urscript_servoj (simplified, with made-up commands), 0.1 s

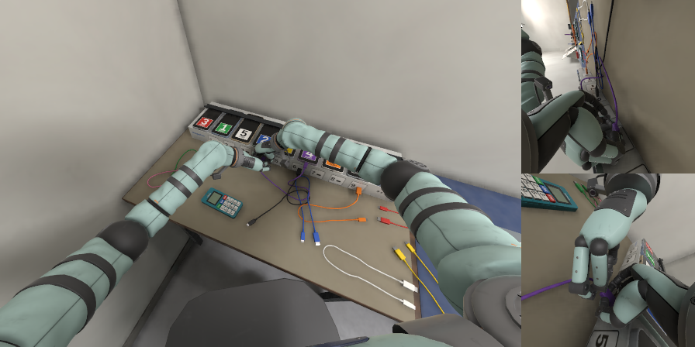R joints 61 39 -57 75 86 -55 -6, 592 -99 778, 7 -4 -100, 51 86 0, 3, tips 15 28 90, 15 51 91, 6 38 53. L joints 52 12 -37 69 87 -58 -90, 571 -83 796, 62 -36 -69, 50 86 1, 20, tips 14 -16 91, 14 -62 92, 5 -37 62. Torso joints 218. Base. Head -9 46. Camera 154 -13 1330, 57 -10 -82, -15 -99 2
right: servoj([1.0621, 0.6735, -0.9884, 1.3151, 1.5036, -0.9616, -0.1000])
right: rq_move(244)
right: set_thumb([0.015, 0.028, 0.090])
right: set_index([0.015, 0.051, 0.091])
right: set_middle([0.006, 0.038, 0.053])
left: servoj([0.9134, 0.2133, -0.6524, 1.2006, 1.5200, -1.0164, -1.5626])
left: rq_move(191)
left: set_thumb([0.014, -0.016, 0.091])
left: set_index([0.014, -0.062, 0.092])
left: set_middle([0.005, -0.037, 0.062])
set_torso([0.218])
set_base([0.000, 0.000, 0.0000])
set_head([-0.1487, 0.7982])

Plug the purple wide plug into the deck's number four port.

right: servoj([1.0623, 0.6739, -0.9888, 1.3164, 1.5029, -0.9624, -0.0960])
right: rq_move(255)
right: set_thumb([0.018, 0.041, 0.084])
right: set_index([0.017, 0.039, 0.084])
right: set_middle([0.006, 0.037, 0.053])
left: servoj([0.8861, 0.2648, -0.6547, 1.3034, 1.5173, -1.0452, -1.4962])
left: rq_move(198)
left: set_thumb([0.013, -0.018, 0.091])
left: set_index([0.013, -0.061, 0.092])
left: set_middle([0.005, -0.036, 0.062])
set_base([0.000, 0.000, -0.0003])
